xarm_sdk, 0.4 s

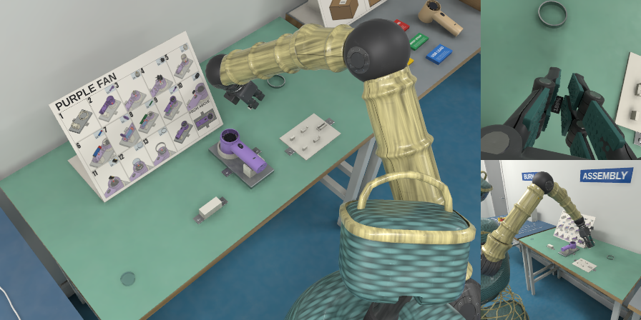R 824 -182 81, 21 -51 -83, -93 -36 -1, 13. Base. Camera -123 335 1189, 54 -27 -79, -44 -90 0
arm.set_servo_cartesian([824.4, -182.4, 81.2, -179.3, -33.6, -69.4])
arm.set_gripper_position(99)
base.move(0.0, 0.0, 0.0)

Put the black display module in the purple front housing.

arm.set_servo_cartesian([779.6, -125.6, 120.3, -179.6, -33.4, -72.1])
arm.set_gripper_position(65)
base.move(0.1, 0.0, 0.0)
